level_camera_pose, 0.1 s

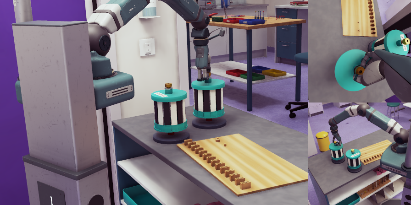R 207 409 1976, 27 80 54, -36 60 -71, 14, tips 15 39 124, 23 68 96, 4 69 101. Base. Camera 628, -2 25 97, 100 6 0
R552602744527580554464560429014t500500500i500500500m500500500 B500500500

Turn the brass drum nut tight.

R552602743527580554465560428016t502494500i500499500
